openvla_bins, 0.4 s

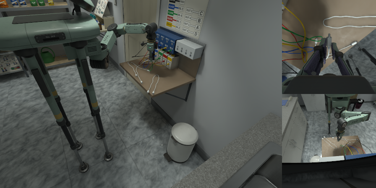R 88 -289 1196, 5 75 66, -29 65 -70, 12. Base. Camera 1495, 2 -78 -63

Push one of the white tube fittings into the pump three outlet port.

148 63 129 125 70 81 0 128 128 128
